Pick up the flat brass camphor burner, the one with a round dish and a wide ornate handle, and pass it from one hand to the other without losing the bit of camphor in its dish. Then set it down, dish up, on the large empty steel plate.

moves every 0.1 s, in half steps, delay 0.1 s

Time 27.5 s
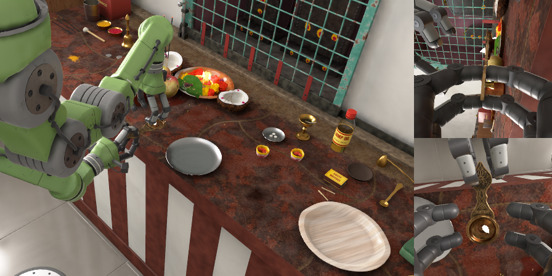C539 R468680493491599492433500574048t518468631i518532631m482532631r482468631e451628425 L460691489556491582506600508000t518508630i518495630m482495630r482505629e358660440

hold
L500496500
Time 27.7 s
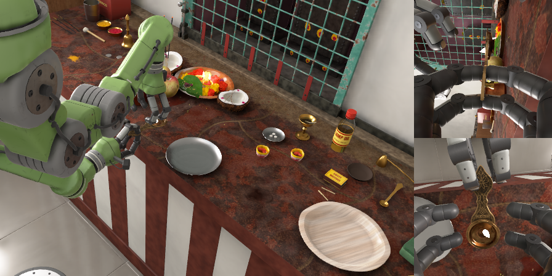C539 R468680493491599492433500574048t518468631i518532631m482532631r482468631e451628425 L461690490556492582505600506000t518508630i518495630m482495630r482505629e358659440

hold
hold
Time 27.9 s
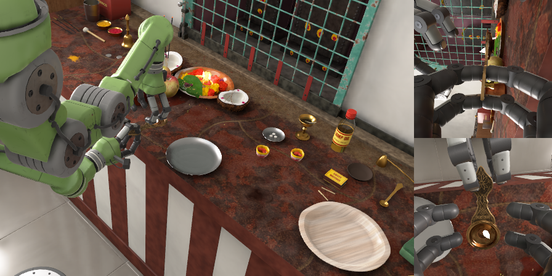C539 R468680493491599492433500574048t518468631i518532631m482532631r482468631e451628425 L461690490556492582505600506000t518508630i518495630m482495630r482505629e358659440

hold
R499512497
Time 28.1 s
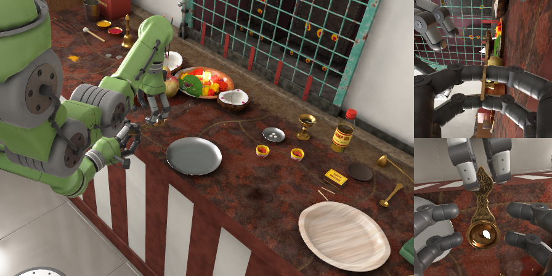C539 R468680493491599492433500574048t518468631i518532631m482532631r482468631e451628425 L461690490556492582505600506000t518508630i518495630m482495630r482505629e358659440

R499526497
R499534497500498500500
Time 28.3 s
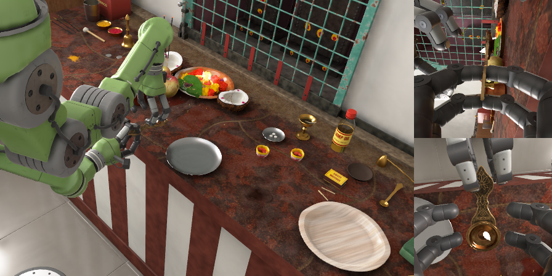C539 R468682493491599492433500574048t518468631i518532631m482532631r482468631e451629425 L461690490556492582505600506000t518508630i518495630m482495630r482505629e358659440

R500538496498498499500
R499536495
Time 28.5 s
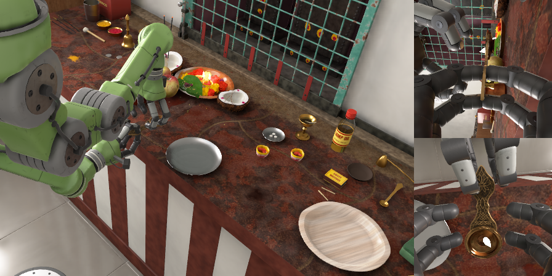C539 R468686493491599491432500573048t518468631i518532631m482532631r482468631e451630425 L461690490556492582505600506000t518508630i518495630m482495630r482505629e358659440

R498530496
R498520499
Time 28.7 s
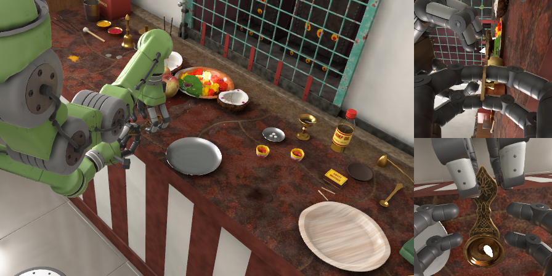C539 R468690493491599490432501573048t518468631i518532631m482532631r482468631e451632425 L461690490556492582505600506000t518508630i518495630m482495630r482505629e358659440

R498512499
R499506497
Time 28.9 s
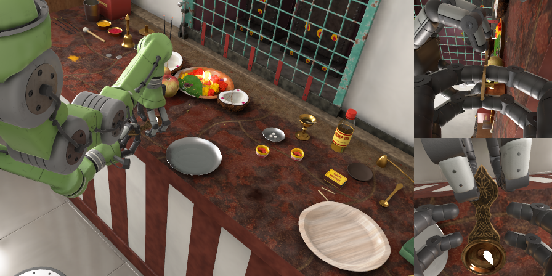C539 R468692493491599491432501573048t518468631i518532631m482532631r482468631e451633425 L461690490556492582505600506000t518508630i518495630m482495630r482505629e358659440

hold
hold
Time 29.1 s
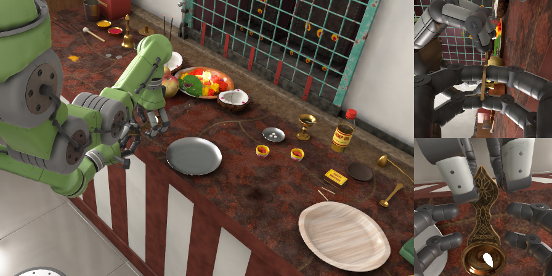C539 R468693493491599491432501573048t518468631i518532631m482532631r482468631e451633425 L461690490556492582505600506000t518508630i518495630m482495630r482505629e358659440

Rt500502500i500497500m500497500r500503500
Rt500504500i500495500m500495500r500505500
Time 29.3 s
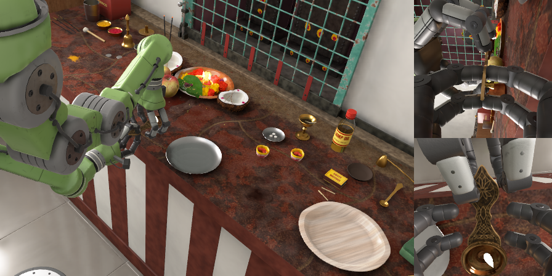C539 R468693493491599491432501573048t518468631i518532631m482532631r482468631e451633425 L461690490556492582505600506000t518508630i518495630m482495630r482505629e358659440

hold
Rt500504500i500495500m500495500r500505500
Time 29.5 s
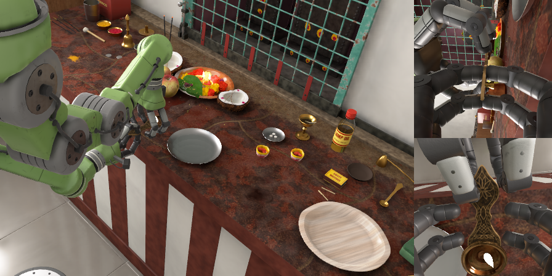C539 R468693493491599491432501573042t518471631i518529631m482529631r482471631e451633425 L461690490556492582505600506000t518508630i518495630m482495630r482505629e358659440

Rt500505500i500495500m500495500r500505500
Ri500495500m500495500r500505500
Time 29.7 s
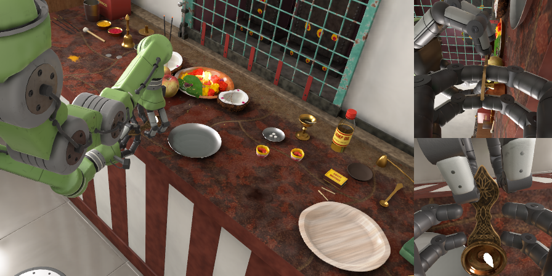C539 R468693493491599491432501573038t518473631i518526630m482527631r482474631e451633425 L461690490556492582505600506000t518508630i518495630m482495630r482505629e358659440

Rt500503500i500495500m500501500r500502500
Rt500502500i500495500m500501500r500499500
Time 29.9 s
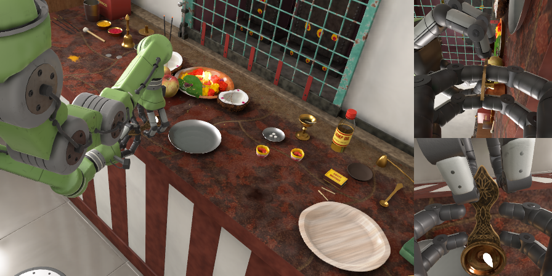C539 R468693493491599491432501573032t518476631i518523630m482526631r482475631e451633425 L461690490556492582505600506000t518508630i518495630m482495630r482505629e358659440

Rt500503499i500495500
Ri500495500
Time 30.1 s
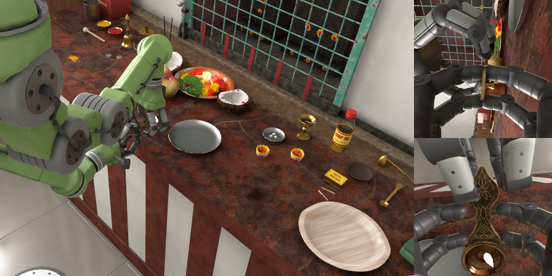C539 R468693493491599491432501573028t518477631i518521630m482527631r482475631e451633425 L461690490556492582505600506000t518508630i518495630m482495630r482505629e358659440

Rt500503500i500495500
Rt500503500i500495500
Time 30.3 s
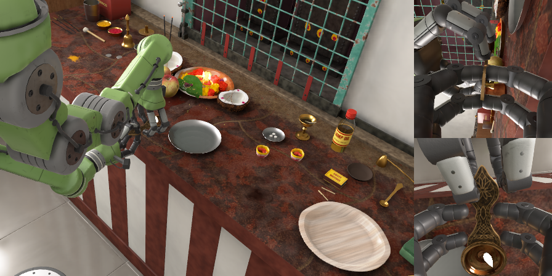C539 R468693493491599491432501573023t518479630i518518631m482527631r482474631e451633425 L461690490556492582505600506000t518508630i518495630m482495630r482505629e358659440

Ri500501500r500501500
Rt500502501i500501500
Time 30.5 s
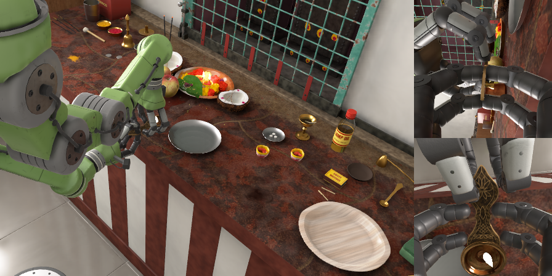C539 R468693493491599491432501573020t518480630i518517631m482527631r482474631e451633425 L461690490556492582505600506000t518508630i518495630m482495630r482505629e358659440

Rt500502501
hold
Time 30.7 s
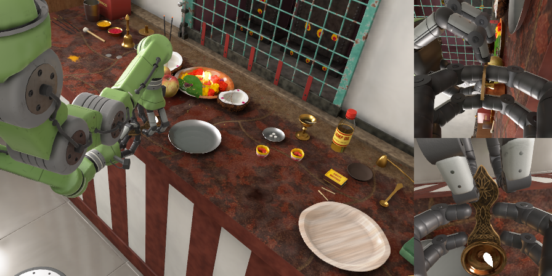C539 R468693493491599491432501573020t518481631i518518631m482527631r482474631e451633425 L461690490556492582505600506000t518508630i518495630m482495630r482505629e358659440

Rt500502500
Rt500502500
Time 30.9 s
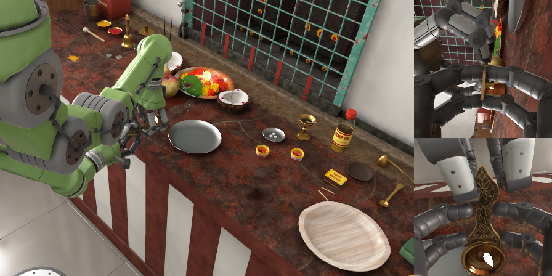C539 R468693493491599491432501573019t518482631i518518631m482527631r482474631e451633425 L461690490556492582505600506000t518508630i518495630m482495630r482505629e358659440

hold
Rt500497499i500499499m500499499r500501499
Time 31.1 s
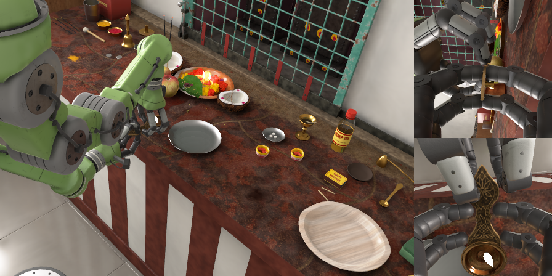C539 R468693493491599491432501573018t518483631i518518631m482527631r482474631e451633425 L461690490556492582505600506000t518508630i518495630m482495630r482505629e358659440

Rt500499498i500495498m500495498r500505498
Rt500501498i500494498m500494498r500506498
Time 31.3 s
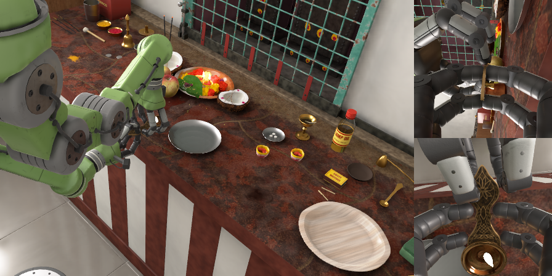C539 R468693493491599491432501573019t518482631i518518631m482527631r482475631e451633425 L461690490556492582505600506000t518508630i518495630m482495630r482505629e358659440

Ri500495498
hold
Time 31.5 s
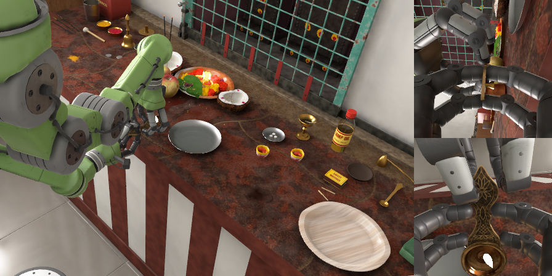C539 R468693493491599491432501573017t518483630i518516630m482525630r482475630e451633425 L461690490556492582505600506000t518508630i518495630m482495630r482505629e358659440

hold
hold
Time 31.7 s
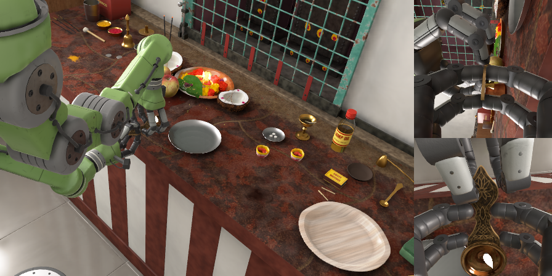C539 R468693493491599491432501573017t518483630i518516630m482525630r482475630e451633425 L461690490556492582505600507000t518508630i518495630m482495630r482505629e358659440

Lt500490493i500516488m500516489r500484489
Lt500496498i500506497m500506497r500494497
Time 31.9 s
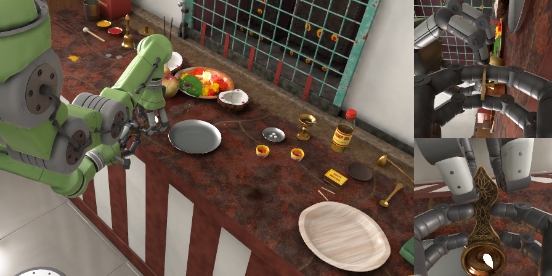C539 R468693493491599491432501573017t518483630i518516630m482525630r482475630e451633425 L461690490556492582505600507000t518508630i518495630m482495630r482505629e358659440

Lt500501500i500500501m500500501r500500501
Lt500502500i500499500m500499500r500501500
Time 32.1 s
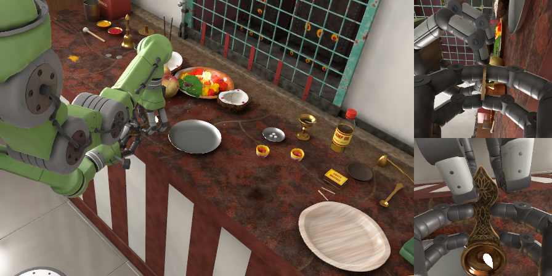C539 R468693493491599491432501573016t518483630i518516630m482525630r482476630e451633425 L461690490556492582505600507000t518509630i518495631m482494630r482505630e358659440

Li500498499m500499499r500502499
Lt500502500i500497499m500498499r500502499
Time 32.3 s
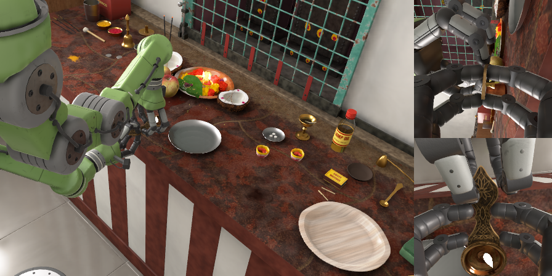C539 R468693493491599491432501573016t518483630i518516630m482525630r482476630e451633425 L461690490556492582505600507000t518510630i518494631m482493631r482507631e358659440

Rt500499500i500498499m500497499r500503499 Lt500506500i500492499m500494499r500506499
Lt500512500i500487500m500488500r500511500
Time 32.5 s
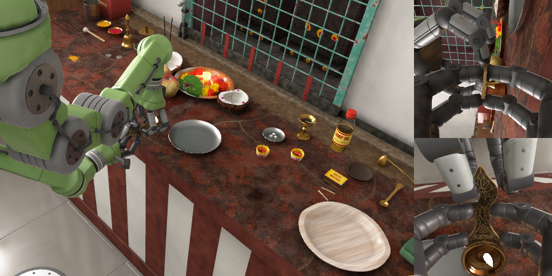C539 R468693493491599491432501573016t518483630i518516630m482525630r482476630e451633425 L461690490556492582505600507003t518511630i518492630m482492630r482508630e358659440

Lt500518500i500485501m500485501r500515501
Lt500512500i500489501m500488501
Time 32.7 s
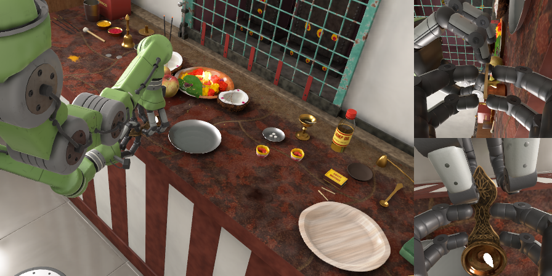C539 R468693493491599491432501573017t518482630i518515630m482525630r482475631e451633425 L461690490556492582505600507018t518519630i518485630m482486630r482514630e358659440

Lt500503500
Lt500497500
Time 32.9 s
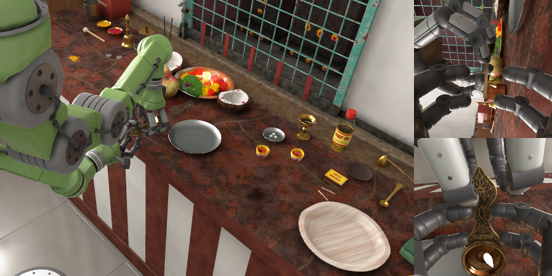C539 R468693493491599491432501573017t518482630i518515629m482525630r482475631e451633425 L461690490556492582505600507034t518528631i518478631m482478631r482522631e358659440

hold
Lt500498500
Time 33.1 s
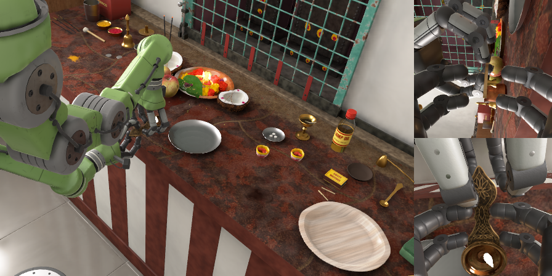C539 R468693493491599491432501573017t518482630i518515629m482525630r482475631e451633425 L461690490556492582505600507032t518525631i518477631m482476631r482523631e358659440

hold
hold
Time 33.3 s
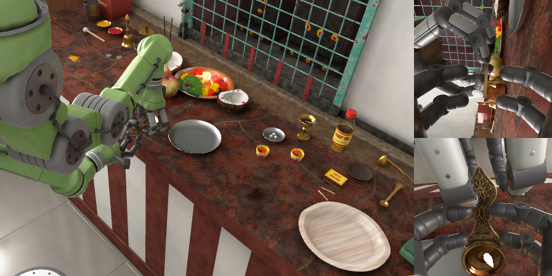C539 R468693493491599491432501573017t518482630i518515629m482525630r482475631e451633425 L461690490556492582505600507032t518524631i518477631m482476631r482523631e358659440

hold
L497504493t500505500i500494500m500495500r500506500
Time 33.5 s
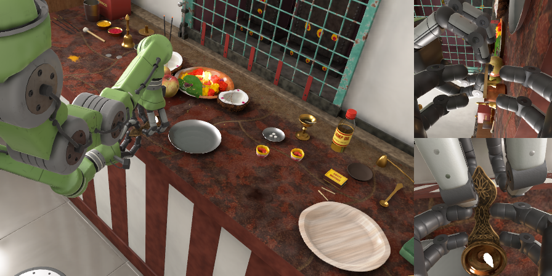C539 R468693493491599491432501573017t518482630i518515629m482525630r482475631e451633425 L461690490556492582505600507031t518524631i518477631m482476631r482523631e358659440

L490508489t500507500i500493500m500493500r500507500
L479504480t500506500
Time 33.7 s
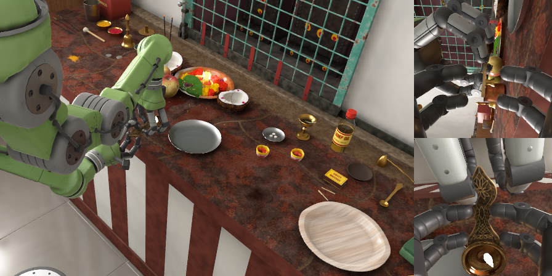C539 R468693493491599491432501573017t518482630i518515629m482525630r482475631e451633425 L461691489556492582505600507036t518526631i518474631m482474631r482526631e358659440

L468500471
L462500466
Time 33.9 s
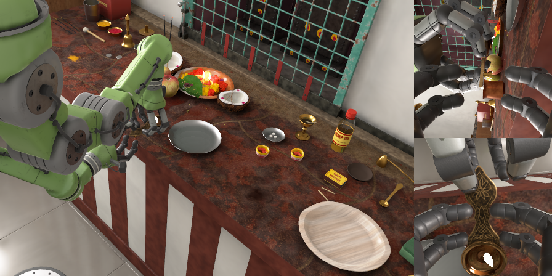C539 R468693493491599491432501573017t518482630i518515629m482525630r482475631e451633425 L458691487556492582505600506044t518530631i518470631m482470631r482530631e356659441

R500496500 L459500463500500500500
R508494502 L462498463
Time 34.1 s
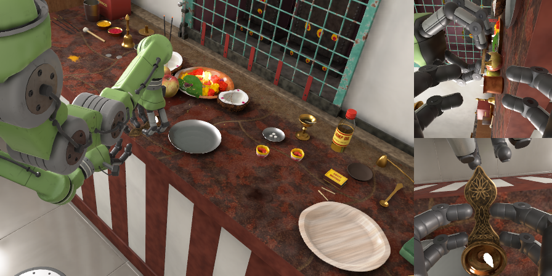C539 R468693493491599491432501573017t518482630i518515629m482525630r482475631e451633425 L454691483556492582505600506045t518531631i518470631m482469631r482530631e353659441

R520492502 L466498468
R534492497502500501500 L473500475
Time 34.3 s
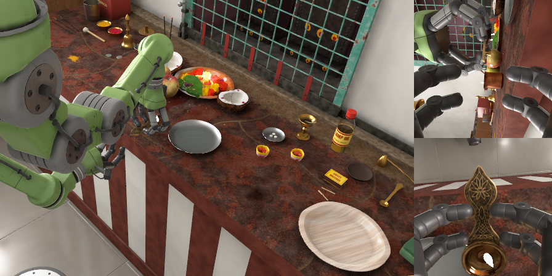C539 R469692493491599491432501573017t518482630i518515629m482525630r482475631e451633425 L450691479557493582504600506045t518531631i518470631m482469631r482530631e350658443

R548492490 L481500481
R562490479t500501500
